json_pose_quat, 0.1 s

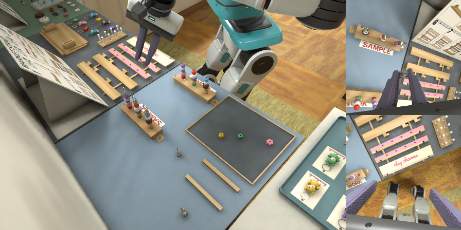R 367 69 262, 0 0 -100, 0 -100 0, 128. L 444 354 177, 35 -20 -91, 78 -48 41, 21. Base. Camera 423 913 565, -5 -64 -77, -98 18 -8
{"right": {"position": [0.367, 0.069, 0.262], "rotation": [0.000, -1.000, 0.000, 0.000], "gripper": 0.128}, "left": {"position": [0.444, 0.354, 0.177], "rotation": [0.179, 0.853, 0.478, 0.107], "gripper": 0.021}, "base": [0.000, 0.000, 0.000]}

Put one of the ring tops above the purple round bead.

{"right": {"rotation": [0.000, -1.000, 0.000, -0.001]}, "left": {"position": [0.391, 0.328, 0.179], "rotation": [0.190, 0.889, 0.408, 0.083], "gripper": 0.016}}
